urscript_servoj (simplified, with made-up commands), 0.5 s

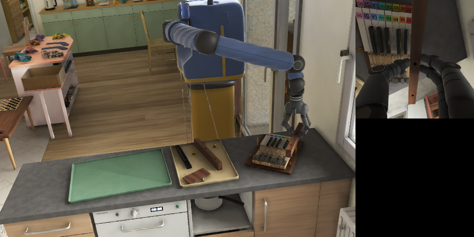R joints 98 -13 -109 75 -69 10 118, 723 342 149, 4 5 -100, 48 87 6, 19, tips 0 -21 176, 15 21 178, -15 21 178. Torso joints 852. Base. Camera 2379 -223 1131, -89 -1 -45, 3 100 -8
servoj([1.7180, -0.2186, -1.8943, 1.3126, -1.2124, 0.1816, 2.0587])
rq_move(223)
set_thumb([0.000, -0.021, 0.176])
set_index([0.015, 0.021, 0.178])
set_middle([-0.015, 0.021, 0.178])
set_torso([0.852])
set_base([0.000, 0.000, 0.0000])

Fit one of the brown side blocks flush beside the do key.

servoj([1.7136, -0.2288, -1.8962, 1.3026, -1.2132, 0.1723, 2.0674])
rq_move(247)
set_thumb([0.000, 0.008, 0.162])
set_index([0.015, -0.001, 0.169])
set_middle([-0.015, -0.002, 0.169])
